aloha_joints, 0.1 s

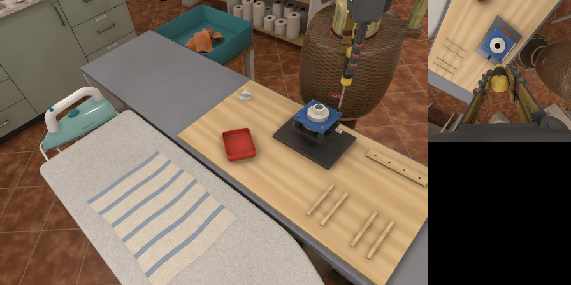R joints -2 -5 23 100 0 62 -106, 505 23 289, -1 1 -100, -95 -31 0, 31. Torso joints 251. Camera 1192 33 747, -56 -35 -75, -41 90 -12
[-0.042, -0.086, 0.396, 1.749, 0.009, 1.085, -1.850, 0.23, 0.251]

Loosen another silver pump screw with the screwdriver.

[-0.044, -0.083, 0.398, 1.746, 0.003, 1.086, -2.403, 0.16, 0.250]
